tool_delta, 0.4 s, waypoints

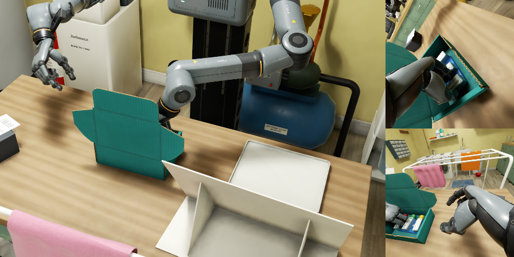R -352 809 1176, 63 71 -32, -46 0 -89, 31, tips 17 14 123, 26 79 125, 6 44 75, -13 40 67. L -72 943 1052, 14 96 -23, 93 -21 -31, 32, tips 18 -24 123, 26 -74 125, 6 -71 124, -14 -43 57. Base. Camera 1001, 2 64 77, 100 -3 0

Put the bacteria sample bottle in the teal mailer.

R498503501500500500501t500500500i500500500m500501501r500500499 L501500502496502501510t500500500i501495500m500485503r500500500 B500500500
